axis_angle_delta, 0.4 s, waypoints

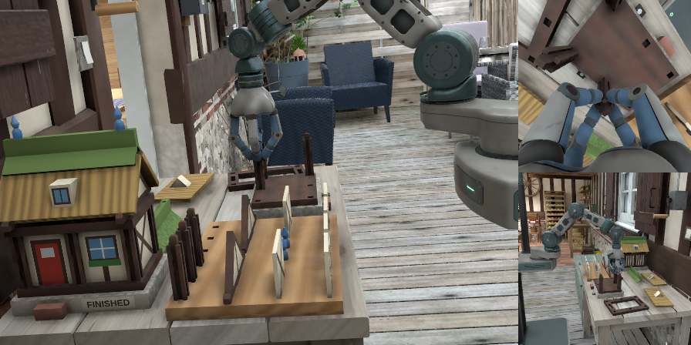R 564 -310 135, 1 1 -100, 3 100 1, 15, tips 0 -17 156, 17 0 157, 0 17 156, -17 0 157. Base. Camera 459 1105 460, 7 -96 -25, -99 -5 -10

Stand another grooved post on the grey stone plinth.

position: 0.0 0.0 -0.1; gripper: 3.1; thumb: 0.0 -1.0 0.0; index: 1.0 0.0 0.1; middle: 0.0 1.0 0.1; ring: -1.0 0.0 0.1
base: 0.0 0.0 0.0
